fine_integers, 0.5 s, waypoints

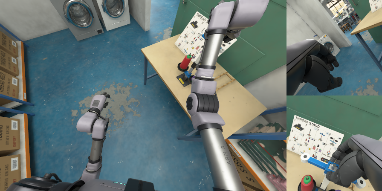R 742 -279 392, 26 21 -94, 63 -77 1, 20, tips 15 29 124, 22 64 125, 5 64 125, -12 42 56, -28 39 51. L 409 291 120, 43 6 -90, -90 -4 -43, 25, tips 15 -27 124, 22 -67 125, 5 -67 125, -11 -40 66, -27 -38 59. Base. Head 9 67. Camera 218 9 739, 39 6 -92, 16 -99 0
74162,-27884,39180,-28202,-10089,-4896,1991,1507,2899,12414,2199,6410,12501,500,6371,12524,-1171,4219,5583,-2760,3948,5093,40859,29091,11962,-20118,19040,-3928,2466,1453,-2699,12422,2223,-6676,12534,500,-6654,12536,-1131,-4020,6619,-2704,-3756,5922,0,0,0,1602,11629

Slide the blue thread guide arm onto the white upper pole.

74171,-27888,38827,-28202,-10087,-4882,2197,1526,2768,12419,2200,6524,12508,500,6474,12522,-1148,4139,5632,-2737,3956,5086,40852,29074,11989,-20118,19039,-3930,2447,1461,-2688,12421,2186,-6685,12531,500,-6659,12533,-1157,-4076,6558,-2709,-3754,5930,15,-10,0,1602,11629
